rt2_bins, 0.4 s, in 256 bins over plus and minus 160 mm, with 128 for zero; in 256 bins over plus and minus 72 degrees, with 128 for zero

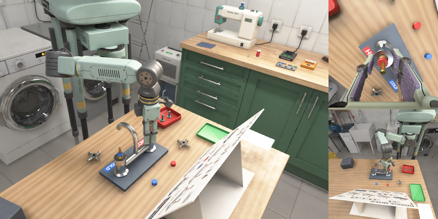R 708 -101 85, 0 -1 -100, 96 -26 1, 38. Base. Camera 1291 -498 681, -65 52 -56, 59 80 6

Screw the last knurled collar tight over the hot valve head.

0 125 131 128 128 128 40 184 128 128 128
